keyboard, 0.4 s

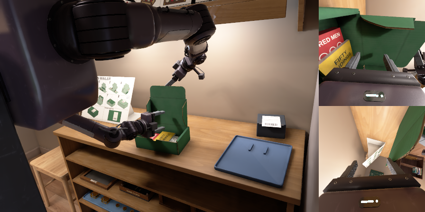R 29 282 1108, -57 60 55, -44 34 -83, 89. L -40 453 999, 67 17 72, 12 -98 13, 70. Base. Camera 1368, -4 35 94, 99 12 0

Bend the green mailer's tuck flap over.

R> a16 f3 s33 x37 L> d3 f10 w2
